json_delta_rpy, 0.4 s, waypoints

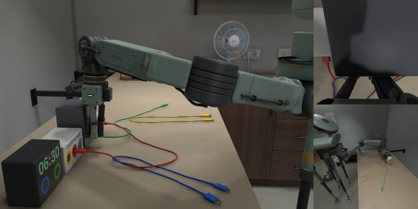R 807 26 49, 6 0 -100, -2 -100 -1, 10. Base. Camera 560 814 354, 8 -96 -26, -100 -8 0

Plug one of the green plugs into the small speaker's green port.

{"arm": {"position": {"x": -0.6, "y": -0.2, "z": 0.0}, "grip": 0.18}, "base": {"forward": -0.3, "left": 0.0, "turn_left": 0.0}}
